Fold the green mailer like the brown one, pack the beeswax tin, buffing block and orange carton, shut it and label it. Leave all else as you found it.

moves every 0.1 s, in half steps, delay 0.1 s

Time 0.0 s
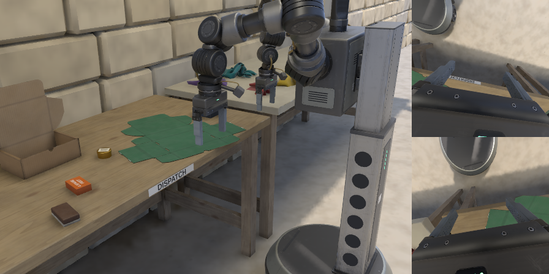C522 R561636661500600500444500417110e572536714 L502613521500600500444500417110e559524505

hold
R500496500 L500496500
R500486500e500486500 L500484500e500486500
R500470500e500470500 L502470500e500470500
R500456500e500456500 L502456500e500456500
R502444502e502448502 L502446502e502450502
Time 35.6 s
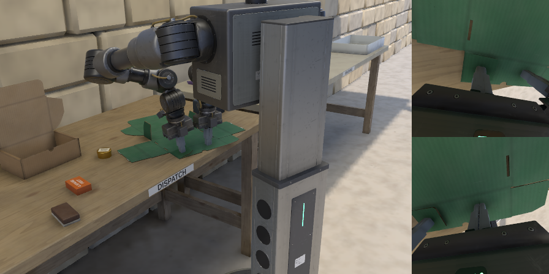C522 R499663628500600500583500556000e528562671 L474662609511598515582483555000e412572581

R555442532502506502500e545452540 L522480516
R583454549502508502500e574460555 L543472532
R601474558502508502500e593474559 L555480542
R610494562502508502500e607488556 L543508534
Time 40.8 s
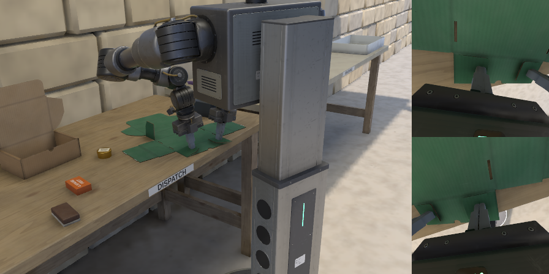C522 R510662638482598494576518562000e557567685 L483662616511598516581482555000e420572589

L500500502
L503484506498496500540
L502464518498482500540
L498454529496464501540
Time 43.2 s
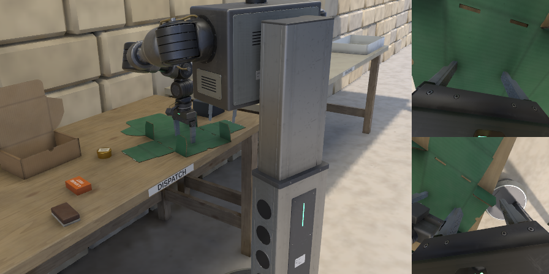C522 R513643640490600501598510483084e551550686 L474664644500600500437500578100e439569603

R511498512494588489500
R510498510494580489500
R508498509496560493500e498492498
R505498507497540494500
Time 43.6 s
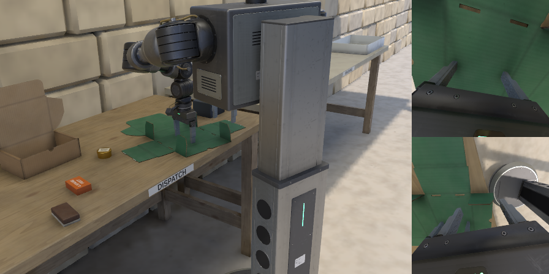C522 R516643642498600500573502432084e551549685 L474664644500600500437500578100e439569603

R501500504499522496500
hold
hold
hold
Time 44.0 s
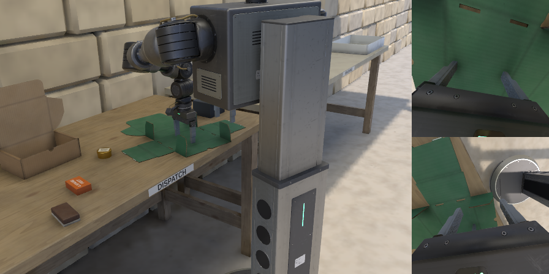C522 R516642642500600500563500422084e550548685 L474664644500600500437500578100e439569603

hold
hold
R499502504
hold
R499502504
R499502504
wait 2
R496518501
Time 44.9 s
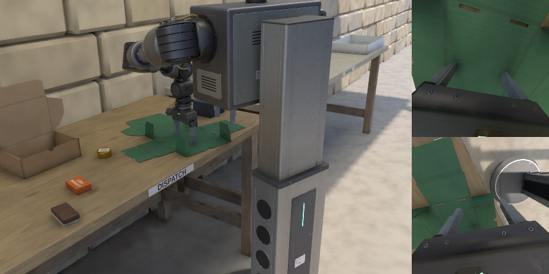C522 R516643643500600500563500422084e550548685 L474664644500600500437500578100e439569603

R496536501498502500500
R496556501
R496564501
R498558500
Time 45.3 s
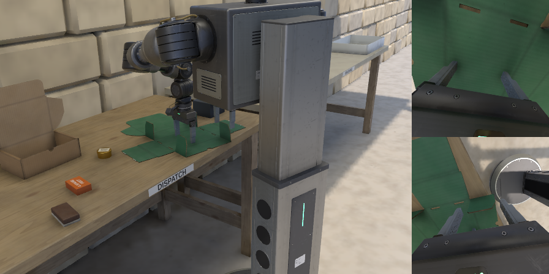C522 R516650642500600500562499422084e551553685 L474664644500600500437500578100e439569603

R496540503
R493516507
R492496512
R491484514
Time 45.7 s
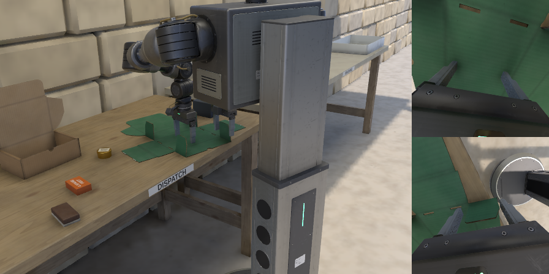C522 R515657643500600500562500422084e551560684 L474664644500600500437500578100e439569603

R489478516
R485474519
R480470524
R474470532e496464503
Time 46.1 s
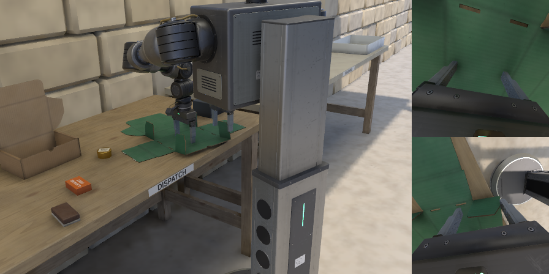C522 R514652645501600499563499422085e551557685 L474664644500600500437500578100e439569603

R471472538
R466474543
R463480548 L500522498500500500500
R463488548
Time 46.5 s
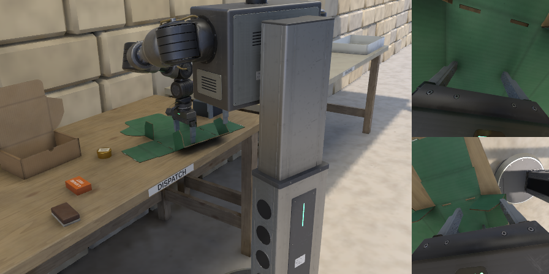C522 R508645652501600498563498422085e551549685 L474664644500600500437500578100e439569603

R461496550
R461506550
R464514546
R469520541
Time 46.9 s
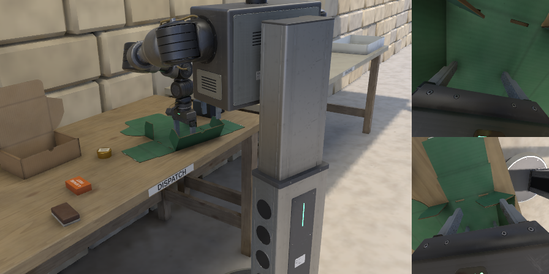C522 R502644660501600499562498422084e550548685 L474664644500600500437500578100e439569603

R474522534 L500520498
R484518522 L500508498
L499488496500500500460
L497454494500500500460
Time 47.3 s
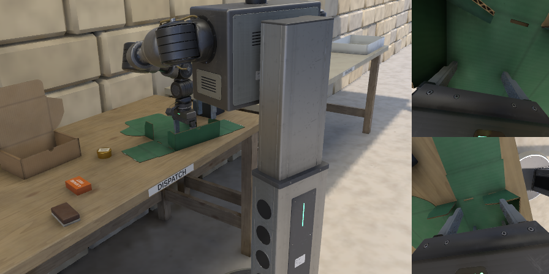C522 R498646665501600499562498422084e548549684 L474664644500600500437500578100e439569603

L498418492500500500460e476428503
L504406481500500500460e479400508
L512414465500500500460e480406504
R502508500502500502500 L526438448e488428502
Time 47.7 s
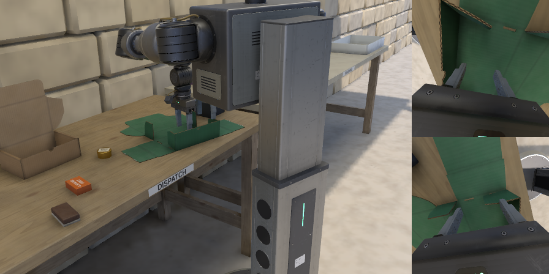C522 R498646665501600499562499422084e548549684 L475649641500600501437500578061e435558603

R500508502 L539468437e496458501
L541504439e505494503
L534534453
L521556471
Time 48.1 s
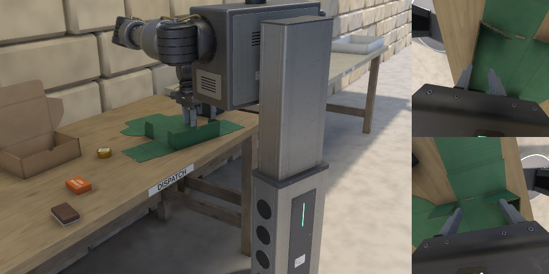C522 R497646665501600499562499422084e548549684 L482644630500600501437499578037e434548603

L510564488
L502552498
L500532502
L500516500
